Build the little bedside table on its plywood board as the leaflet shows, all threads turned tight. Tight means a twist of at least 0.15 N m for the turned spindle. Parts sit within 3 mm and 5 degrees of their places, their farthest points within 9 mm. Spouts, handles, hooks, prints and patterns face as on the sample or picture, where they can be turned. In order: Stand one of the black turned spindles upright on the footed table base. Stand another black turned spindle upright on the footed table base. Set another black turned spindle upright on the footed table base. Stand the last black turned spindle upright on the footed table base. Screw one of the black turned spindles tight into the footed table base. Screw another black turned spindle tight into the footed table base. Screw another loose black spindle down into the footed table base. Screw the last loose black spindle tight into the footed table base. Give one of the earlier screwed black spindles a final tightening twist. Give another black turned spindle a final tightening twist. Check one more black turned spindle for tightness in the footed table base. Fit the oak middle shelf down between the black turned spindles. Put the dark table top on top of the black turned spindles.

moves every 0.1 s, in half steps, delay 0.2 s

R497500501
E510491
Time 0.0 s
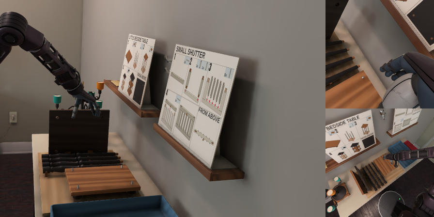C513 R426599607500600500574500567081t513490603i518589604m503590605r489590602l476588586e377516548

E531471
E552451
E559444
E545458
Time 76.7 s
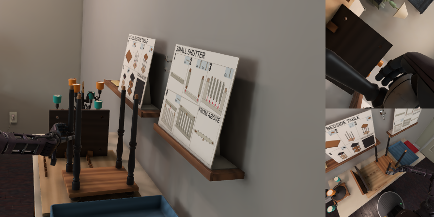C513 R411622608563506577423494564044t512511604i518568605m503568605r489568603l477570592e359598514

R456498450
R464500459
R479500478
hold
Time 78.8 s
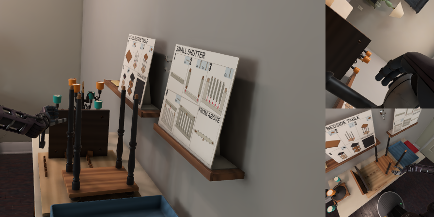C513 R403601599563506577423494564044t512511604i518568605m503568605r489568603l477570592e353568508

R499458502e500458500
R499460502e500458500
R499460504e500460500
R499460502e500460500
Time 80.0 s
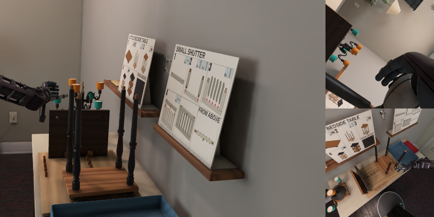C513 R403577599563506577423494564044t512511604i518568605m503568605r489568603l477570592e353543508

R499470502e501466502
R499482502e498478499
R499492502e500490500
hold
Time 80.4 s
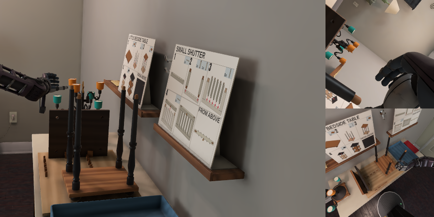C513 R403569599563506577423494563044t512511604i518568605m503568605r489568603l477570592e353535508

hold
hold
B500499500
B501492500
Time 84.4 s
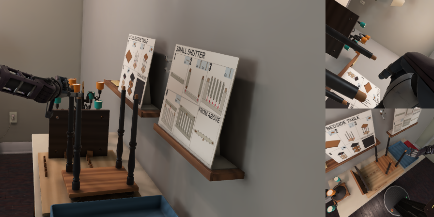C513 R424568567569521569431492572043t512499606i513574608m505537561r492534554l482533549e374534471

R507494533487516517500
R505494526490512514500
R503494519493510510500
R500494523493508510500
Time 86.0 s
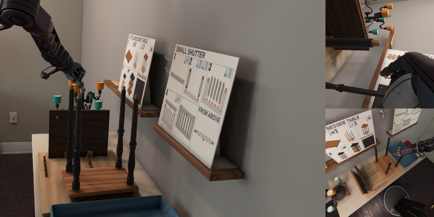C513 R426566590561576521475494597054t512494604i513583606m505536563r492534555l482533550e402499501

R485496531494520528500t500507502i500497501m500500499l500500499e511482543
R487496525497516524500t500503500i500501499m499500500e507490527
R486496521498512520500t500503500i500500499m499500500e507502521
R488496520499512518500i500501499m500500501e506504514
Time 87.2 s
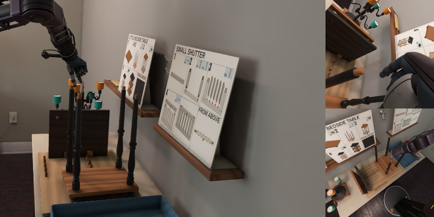C513 R419565602525597502508496600043t513504605i513582606m506536562r492534555l483533550e408496517

R483496516500512516500t500504500i500493500m499500500r499500500l500500501
R483498516500512516500t500510500i500492499l500500501
R485498517501512517500t500508500i500494499m500500501r500500501l500500501
R485498517501512517500t500509500i500491500
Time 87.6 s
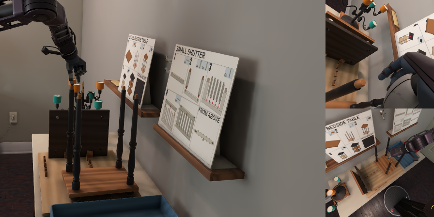C513 R416564605514599500517498599033t513510605i513574606m505536562r492534555l482533550e409495520

R486498515500512515500t500502500i500489500
R486498513501510513500t500502500i500495500
R492498508500506508500t500502500i500494500
R495500505t500506499i500493499l500500499
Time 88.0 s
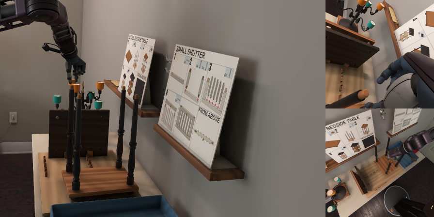C513 R413564608503600500525500597020t513517605i513563606m505536562r492534556l482533550e409495523

Rt500502500i500497500l500499500
Rl500499500
Rl500500501
Rt500499500l500501500
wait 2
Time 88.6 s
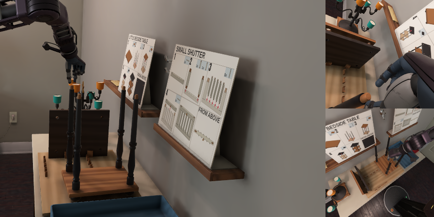C513 R412564608500600500527500596015t512520605i513559606m505536562r492534556l482533550e410495524

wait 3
R496512501500508500500
R496524501500516500500
R496534501500524500500
R496538501500524500500
R496534501502522501500
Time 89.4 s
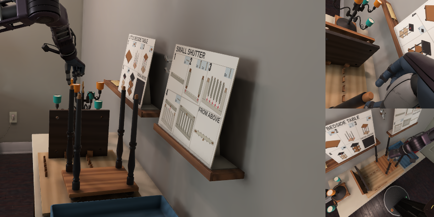C513 R412567608500600500531500595016t512520605i513559606m505536562r492534556l482533550e410497524

R496524501502516501500
R496512501500510500500
hold
hold
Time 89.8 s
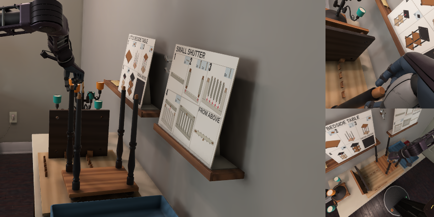C513 R412573608499600501545500589016t512520605i513559606m505536562r492534556l482533550e412504525

R498500501
hold
R498500501500498500500t500506500i500494500
R498498501500496500500
Ri500494500
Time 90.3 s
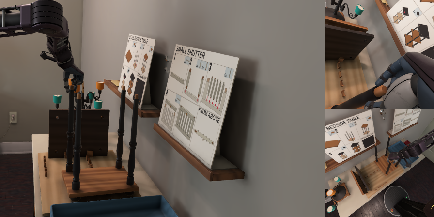C513 R412574608500600500546500589015t512520605i513559606m505536562r492534556l482533550e412504526

Rt500505500i500495500
R498500501t500505500i500498499
R498500501500502500500t500502499i500495498
Rt501506498i502490497m500500499r500500499l500500499
R498500501500502500500t501511496i502485496m500500497r500500497l501500498
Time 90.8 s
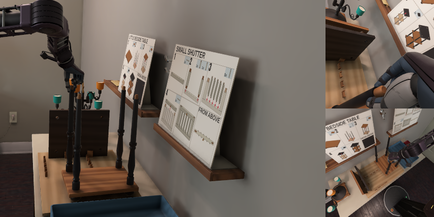C513 R412574608499600500545500589007t512526605i513554606m505536562r492534556l482533550e412504526

R496500501500520500500t501513496i502484495e502500509
R496500501500554500500i502485495m500500497l501500498
R496500501498582499500m500500497r500500498l500500498
R498498501500594500500t502513496r500500498e505500570
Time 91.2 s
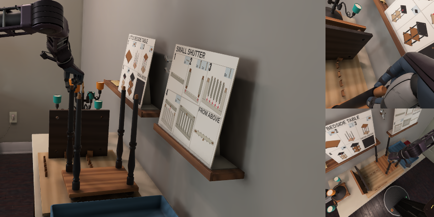C513 R412574608499600500553500585006t512526604i513552606m506537560r492534553l483533548e412504526

R498500501500596500500m500500497r500500498l500500498e494462594
R496500501499596498500e481434613
R496498501499596498500t503513496m500500497r500500498l500501498e467424619
R496498501498596499500e455430616
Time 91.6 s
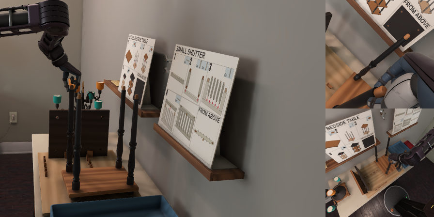C513 R412574608499600501592501539006t512526604i513552606m506537556r492534551l482533546e413503538

R498498499500596500500e444434611
R496498499498594499500m500501498r500501498l500501498e438446603
R496498499500576500500e454468574
R496498501500542500500
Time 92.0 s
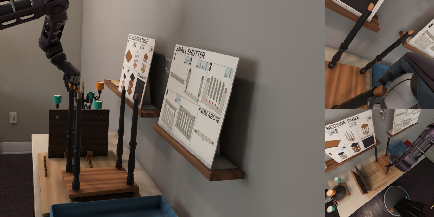C513 R412574608500600501597500476006t513526604i513552606m506537554r492534549l482534544e405490560

R496498499500514500500
Rr499501499
hold
Rt501510497i502489497
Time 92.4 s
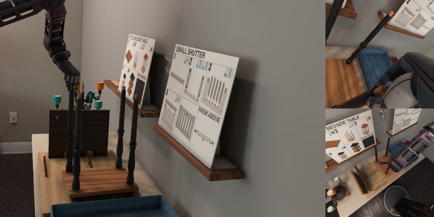C513 R412574608500600500587500451006t513526604i513552606m506538552r492535548l482535543e400485570

R498500499t500503499i500496499r501500500
R498500499500492500500t500499500i500501500r501499501
R498500499500462500500t500497500i500503500
R498498499500430500500t500495500i500505500
R497498497500410500500t500494500i500506500m500499504r499500503l500499503e523496434
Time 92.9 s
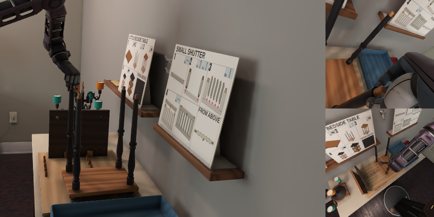C513 R412574608500600500588500452008t513525604i513553606m506538552r492535547l482535543e400486570

R496500499500404500500t500496500m500500505r499499503e539518411
R496500499500404500500i500502500m500500505r499501504l500498505e540526403
R498500499502406501500m500500505r500500504l500500503e538538394
R498500501502406501500m500500504r500500504e533546389
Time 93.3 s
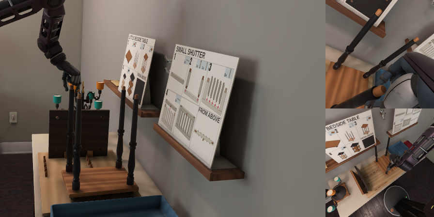C513 R412574608500600500600500505016t513520604i513559606m506537556r492534550l482534545e404485558

R498500501500406500500t500506500i500493500m499499504r500499503l501500503e523540396
R498498501500406500500t500505500e513536410
R498498501500412500500t500505500i500493499e507534425
R498498501502440501500t500504500i500497499
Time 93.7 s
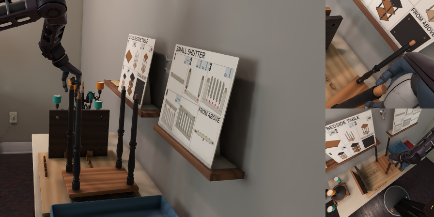C513 R412574608499600500577500563015t513520605i513559606m506537561r492534554l482534548e410493538

Rt500504500
Rt500504500
R495500503500502500500t500501499i501497499
Rt500505498i501492498m500500499r500500499l500500499
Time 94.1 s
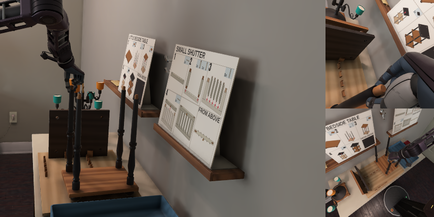C513 R412574608499600500545500589007t513526605i512555606m505536562r491534555l482533550e411497529

R498500501500508500500t501510496i502487496m500500497r500500497l500500498
R498498501500538500500t501513496i502485496
R498498501498570499500m500500497l501500498
R498498501499590498500m500500497r500500498l501500498e510516553
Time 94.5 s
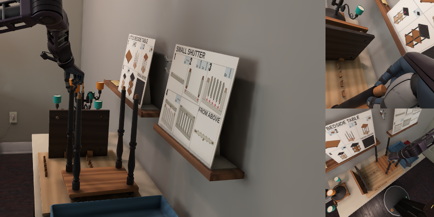C513 R412574608499600501547500588006t513527604i513554605m505536561r491534554l482533549e411497529

R498498501501594498500t502513496r500500498e502498575
R496500501500594500500m500500497r500500498l500500498e491472593
R496500501500596500500e476450608
R498500501498596499500t503513496m500500498r500500498l500500498e459434617
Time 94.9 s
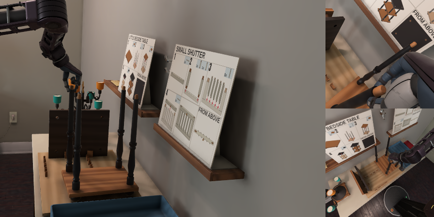C513 R412574608499600501585500553005t512527604i513553606m505536557r492534552l482533547e412500537

R498498501498596499500m500500498r500501498e447438614
R498498501498594499500e447452601
R498498501501588498500t502510497i502491497l500500499e454470583
R500498500501558498500t500503499i500497499m500500501r500499500l500501500
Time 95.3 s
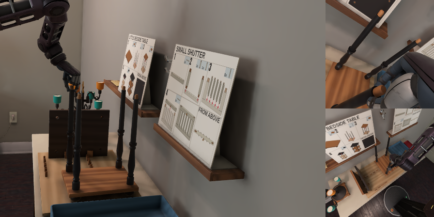C513 R412574608499600501600501491005t512526604i513553606m505537555r492534549l482533545e406489559

R498498499500518500500t500499500i500501500r500499501l500500501
R498498499500468500500t500497500i499503500l500500501e499490487
R498500499500430500500t501495500i500505500
R498500499500408500500t501494500i500506500m500499502r500500502l500500501e525498434
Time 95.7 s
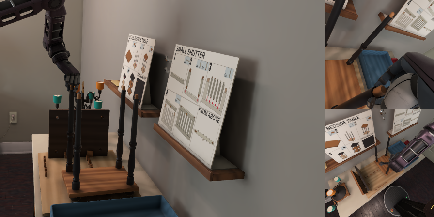C513 R412574608501600501588500453007t512525604i513553606m505536555r492533549l482534545e400486569

R496500499499404502500i500504500m500498503l500500502e545526407
R496498499500404500500t500498500m500500505r500500504l500500503e551544392
R498500499500406500500m500501505r500501503
R498500501502406501500i500499500r500501503e527536397
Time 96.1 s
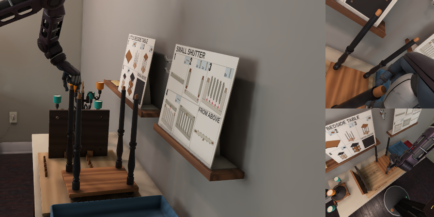C513 R412574608500600500600500504015t513519604i513559606m505535557r492533551l482533546e404486558

R496500501500404500500t500505500i500494500m500501503r500500502l501499502e521542396
R496498501500404500500e512538406
R498498499500410500500i500494499r500500501e505530424
R499498502502442501500t500504500i500498499
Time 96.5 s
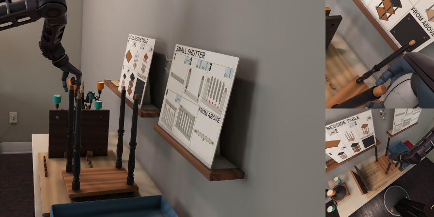C513 R412574608499600500578500563015t512520604i513559606m505536562r492534555l482533549e410493538

Re504522478
Rt500503500i500499500
R495500503500502500500t500504500i500501500
Rt501500500i500499500
